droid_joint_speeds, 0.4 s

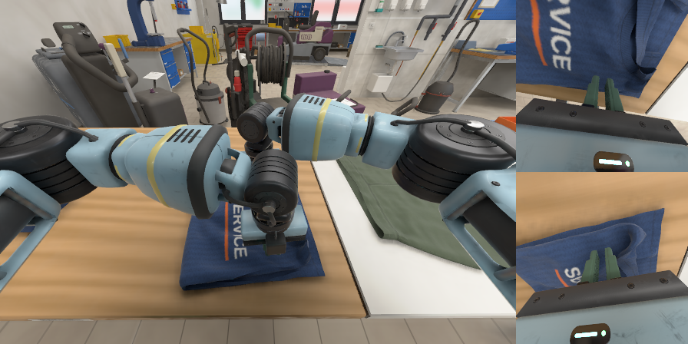R joints 127 6 -98 71 97 -87 60, 571 -10 56, 0 -5 -100, 6 -100 5, 13. L joints 126 11 -94 111 -87 82 -76, 385 -33 58, 0 -6 -100, 7 -100 6, 13. Torso joints 348. Base. Head 0 42. Camera 217 0 436, 74 0 -67, 0 -100 0

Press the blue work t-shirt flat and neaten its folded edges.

[-0.07, 0.02, -0.08, 0.04, -0.05, 0.11, 0.00, 0.88, -0.11, -0.01, -0.09, -0.02, -0.14, -0.09, 0.00, 0.88, 0.000, 0.000, 0.000, 0.000, 0.00, 0.00]
